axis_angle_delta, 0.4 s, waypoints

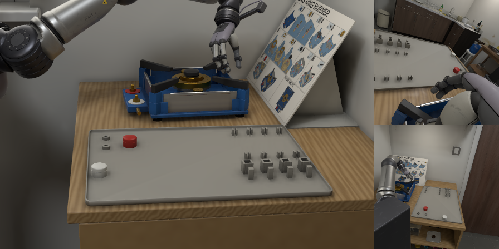R 334 -581 128, -14 -36 -92, -96 29 3, 45, tips 13 10 104, 19 68 106, 6 68 105, -8 34 55. Base. Camera -1127 -1011 549, 87 33 -36, 36 -93 2

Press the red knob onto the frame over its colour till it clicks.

position: 0.0 0.0 0.0; gripper: 4.5; thumb: 0.0 0.0 0.0; index: 0.0 0.0 0.0; middle: 0.0 0.0 0.0; ring: 0.0 0.0 0.0
base: -0.6 0.2 -4.0
